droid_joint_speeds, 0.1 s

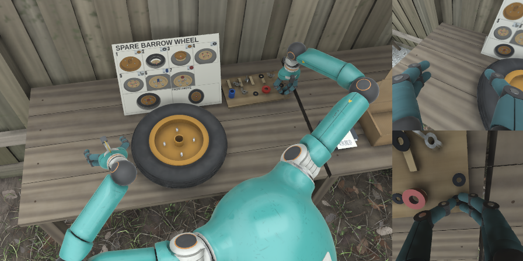R joints 78 119 -60 98 -68 77 -56, 411 -552 29, 1 -1 -100, -51 -86 0, 4, tips 0 -11 145, 12 9 147, -12 10 147. L joints 87 87 -23 134 -115 84 -30, 543 229 199, 81 -11 -58, -14 -99 -1, 105, tips 0 62 145, 12 -60 147, -12 -60 147. Torso joints 344. Base. Camera -115 394 1246, 42 -36 -84, -64 -77 1

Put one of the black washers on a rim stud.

[0.02, 0.01, 0.04, -0.02, 0.01, 0.06, -0.01, 1.00, 0.000, 0.000, 0.000, 0.000, 0.000, 0.000, 0.000, 0.000, 0.000, 0.00, 0.00, 0.00, 0.00, 0.00, 0.00, 0.00, 0.17, 0.000, 0.000, 0.000, 0.000, 0.000, 0.000, 0.000, 0.000, 0.000, 0.000, 0.000, 0.000, 0.00]
